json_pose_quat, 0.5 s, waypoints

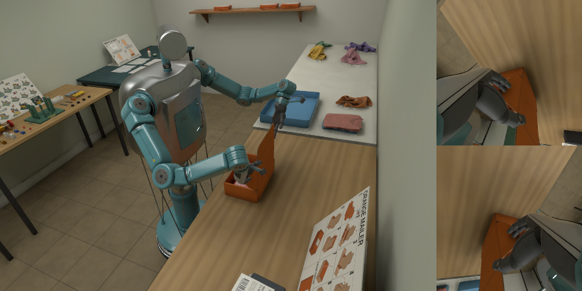R 523 -149 974, 16 91 -37, -48 -26 -84, 71, tips 15 4 124, 21 90 125, 4 90 125. L 517 165 976, 20 -91 -37, 49 -23 84, 71, tips 15 -4 124, 21 -90 126, 4 -90 125. Base. Camera 864 -958 1686, -43 71 -55, 88 46 -9
{"right": {"position": [0.523, -0.149, 0.974], "rotation": [0.554, -0.790, 0.253, 0.074], "gripper": 0.071, "thumb": [0.015, 0.004, 0.124], "index": [0.021, 0.090, 0.125], "middle": [0.004, 0.090, 0.125]}, "left": {"position": [0.517, 0.165, 0.976], "rotation": [0.559, 0.783, 0.267, -0.064], "gripper": 0.071, "thumb": [0.015, -0.004, 0.124], "index": [0.021, -0.090, 0.126], "middle": [0.004, -0.090, 0.125]}, "base": [0.000, 0.000, 0.000]}

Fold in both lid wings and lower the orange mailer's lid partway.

{"right": {"position": [0.512, -0.132, 0.969], "rotation": [0.446, -0.858, 0.235, 0.094], "thumb": [0.015, 0.003, 0.124], "index": [0.021, 0.089, 0.125], "middle": [0.003, 0.090, 0.125]}, "left": {"position": [0.508, 0.149, 0.971], "rotation": [0.452, 0.853, 0.245, -0.085]}}
